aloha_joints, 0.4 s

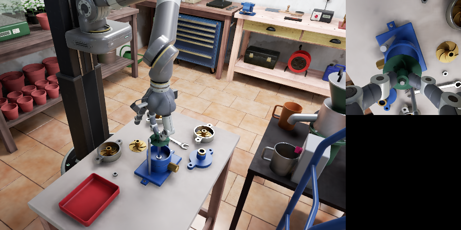R joints -1 66 -60 83 38 78 118, 589 -357 168, 0 0 -100, -87 49 0, 13, tips 0 -21 175, 30 100 175, 0 15 177, -30 102 173. Torso joints 881. Camera 889 -948 713, -32 75 -58, 90 42 5
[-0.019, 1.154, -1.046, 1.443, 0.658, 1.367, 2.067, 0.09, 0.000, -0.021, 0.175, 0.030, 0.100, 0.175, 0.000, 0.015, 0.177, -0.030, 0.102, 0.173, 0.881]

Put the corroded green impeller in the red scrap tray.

[-0.029, 1.079, -1.087, 1.433, 0.564, 1.449, 2.071, 0.00, 0.000, 0.000, 0.166, 0.030, 0.100, 0.175, 0.000, -0.016, 0.160, -0.030, 0.095, 0.176, 0.881]
